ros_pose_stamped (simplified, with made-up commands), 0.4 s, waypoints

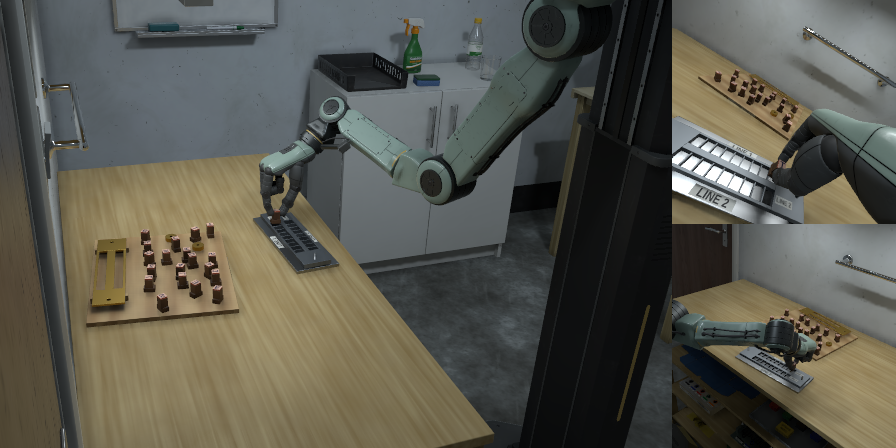R 487 -424 56, 15 15 -98, 98 9 17, 1, tips 19 42 149, 21 72 150, 8 54 76, -13 52 68. Base. Camera 795 1110 774, -26 -86 -43, -96 26 4
pose: {position: {x: 0.4874, y: -0.4239, z: 0.0556}, orientation: {x: 0.666, y: 0.738, z: 0.109, w: 0.006}}
gripper: {position: 0.0013}
thumb: {thumb_x: 0.0192, thumb_y: 0.0424, thumb_z: 0.1488}
index: {index_x: 0.0212, index_y: 0.0719, index_z: 0.1501}
middle: {middle_x: 0.0083, middle_y: 0.0537, middle_z: 0.0756}
ring: {ring_x: -0.0134, ring_y: 0.0520, ring_z: 0.0677}
base: {forward: 0.0000, left: 0.0000, turn_left: 0.000}

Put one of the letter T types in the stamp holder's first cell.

pose: {position: {x: 0.4877, y: -0.4270, z: 0.0544}, orientation: {x: 0.656, y: 0.746, z: 0.113, w: 0.007}}
gripper: {position: 0.0000}
thumb: {thumb_x: 0.0201, thumb_y: 0.0500, thumb_z: 0.1470}
index: {index_x: 0.0221, index_y: 0.0644, index_z: 0.1481}
middle: {middle_x: 0.0083, middle_y: 0.0537, middle_z: 0.0755}
